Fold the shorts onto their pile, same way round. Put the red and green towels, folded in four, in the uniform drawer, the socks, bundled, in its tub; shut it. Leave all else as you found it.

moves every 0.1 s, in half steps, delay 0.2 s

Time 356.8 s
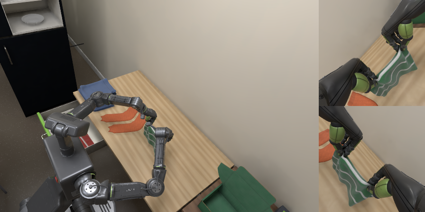C546 R545799460495600504556500583000t515538625i521552626m505553625r487547622l472549609e531777366 L524800489502600494404500473000t515464625i522450625m502450625r487453622l473451610e431774512

R478532485 L478532485
R479530484 L476530484e486514507
R476530484 L476530484e486510507
R475528484 L476530484
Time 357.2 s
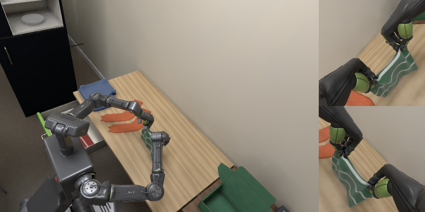C546 R541807457495600504557500582000t515538625i521552626m505553625r487547622l472549609e531782362 L521808486502600494403500474000t515464625i522450625m502450625r487453622l473451610e428779514

R475530484 L475530484
R475528484 L473526483
R474526481e499510479 L473526483
R472524480 L474526481
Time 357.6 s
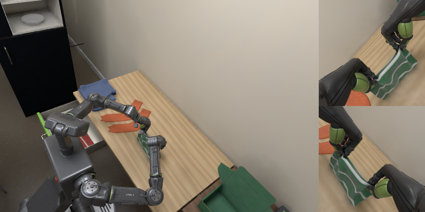C546 R536814454495600504557500582000t515538625i521552626m505553625r487547622l472549609e530786358 L515815482502600494403500474000t515464625i522450625m502450625r487453622l473451610e424782516

R472524480 L472524480
R472524480 L472524480
R471522482 L472522480
R470520479 L470520479
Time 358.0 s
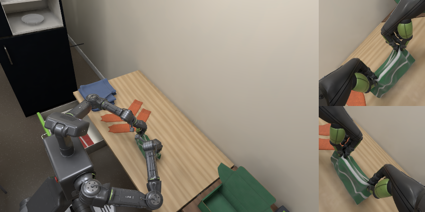C546 R530820449495600504557500582000t515538625i521552626m505553625r487547622l472549609e530789353 L510821478502600494403500474000t515464625i522450625m502450625r487453622l473451610e421785517

R468516478 L466516478
R465512477 L465512477
R465506477 L465508477499500502500
R465506477 L466506478
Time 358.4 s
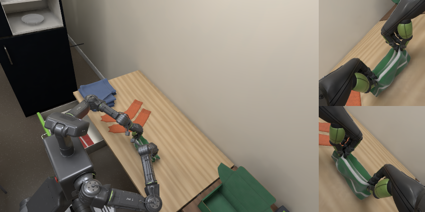C546 R524825445495600504557500582000t515538625i521552626m505553625r487547622l472549609e529792349 L503826474502600494403501474000t515464625i522450625m502450625r487453622l473451610e418788517

R465504477 L465506475
R465502475 L465504475e491500505
R464502474e500498487 L465502477
R465502477 L465500477
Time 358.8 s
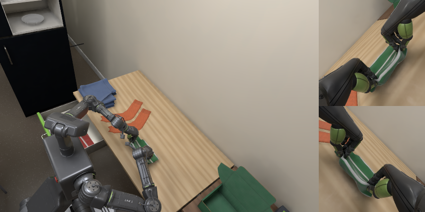C546 R516826440495600504557500582000t515538625i521552626m505553625r487547622l472549609e528794346 L496828469502600493403500474000t515464625i522450625m502450625r487453622l473451610e415790518

R471498482 L472500480
R480498486 L480500486
R490498493 L490500493
hold
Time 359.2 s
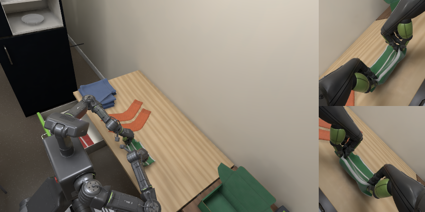C546 R509827435495600504557500582000t515538625i521552626m505553625r487547622l472549609e528794344 L489828464502600493403500474000t515464625i522450625m502450625r487453622l473451610e413790518

L498498499
R498498499
hold
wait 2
R497498501
